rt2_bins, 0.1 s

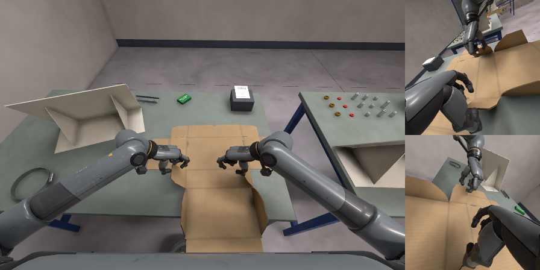R 412 -113 66, -16 11 -98, 50 87 1, 21, tips 17 20 108, 26 72 109, 6 44 75, -13 40 67. L 416 106 66, -16 -10 -98, -49 87 -1, 21, tips 17 -20 108, 26 -72 109, 6 -44 75, -13 -40 67. Base. Head 0 52. Camera 125 0 659, 62 0 -79, 0 -100 0

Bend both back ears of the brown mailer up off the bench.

0 129 139 120 126 130 115 199 128 128 128 128 128 128 128 128 128 128 128 128 129 117 120 132 129 141 200 128 128 128 128 128 128 128 128 128 128 128 128 128 128 128 128 128
